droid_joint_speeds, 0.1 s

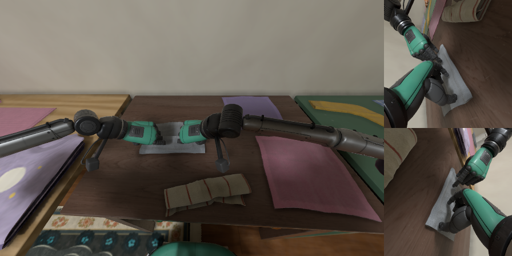R joints 89 40 -87 116 59 -49 -15, 501 8 802, 44 -2 -90, 2 100 -1, 37, tips 15 11 125, 15 82 126, 6 44 74, -10 40 66, -21 39 60. L joints 76 76 -75 123 92 -39 -60, 494 155 802, 45 0 -89, 0 100 0, 36, tips 15 -12 124, 15 -82 125, 6 -44 74, -10 -40 66, -21 -39 60. Torso joints 153. Base. Head 3 32. Camera 204 -19 1195, 69 6 -72, 5 -100 -3

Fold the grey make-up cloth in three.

[0.01, 0.01, 0.04, -0.15, 0.32, 0.08, -0.20, 0.61, 0.000, 0.000, 0.000, 0.000, 0.000, 0.000, 0.000, 0.000, 0.000, 0.000, 0.000, 0.000, 0.000, 0.000, 0.000, 0.04, -0.10, 0.05, -0.18, 0.23, -0.20, -0.14, 0.62, 0.000, 0.000, 0.000, 0.000, 0.000, 0.000, 0.000, 0.000, 0.000, 0.000, 0.000, 0.000, 0.000, 0.000, 0.000, 0.000, 0.000, 0.000, 0.00, 0.00, 0.00]
